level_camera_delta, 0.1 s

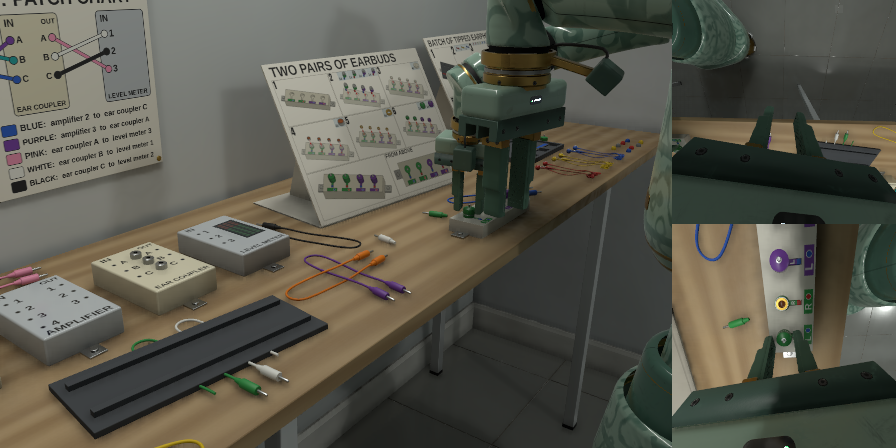R 224 360 1056, 4 99 10, 87 1 -49, 26. L 176 216 647, 1 100 -1, -77 0 -64, 29. Base. Camera 405, 0 35 94, 100 0 0

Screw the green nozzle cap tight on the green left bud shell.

R501501503487501504500 L500500500
